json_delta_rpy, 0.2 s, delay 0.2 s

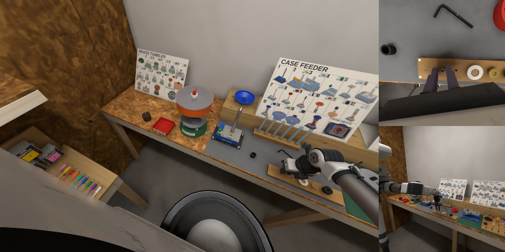R 638 -296 42, 20 3 -98, 18 -98 0, 20. Base. Camera 242 28 668, 60 24 -77, 37 -93 0

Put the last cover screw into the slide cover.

{"arm": {"rotation": {"roll": 0.0, "pitch": 0.0, "yaw": 0.2}}}
